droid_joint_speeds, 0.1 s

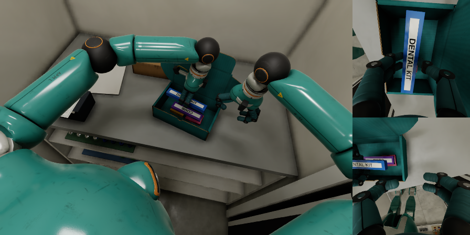R joints 98 66 -67 105 -82 87 -29, 487 -169 176, 15 11 -98, 1 -99 -11, 45, tips 0 -32 129, 12 30 131, -12 30 131. L joints 103 25 -72 68 -90 100 63, 518 2 113, 0 13 -99, 100 -1 0, 25, tips 0 19 145, 12 -22 147, -12 -24 146. Torso joints 471. Base. Camera 71 -125 667, 52 19 -83, 44 -89 7

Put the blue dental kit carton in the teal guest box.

[-0.01, 0.07, 0.02, 0.04, 0.02, -0.01, 0.03, 0.65, 0.000, 0.000, 0.000, 0.000, 0.000, 0.000, 0.000, 0.000, 0.000, 0.03, -0.10, 0.00, -0.12, 0.00, -0.02, -0.02, 0.92, 0.000, 0.000, 0.000, 0.000, 0.000, 0.000, 0.000, 0.000, 0.000, 0.000, 0.000, 0.000, 0.00]
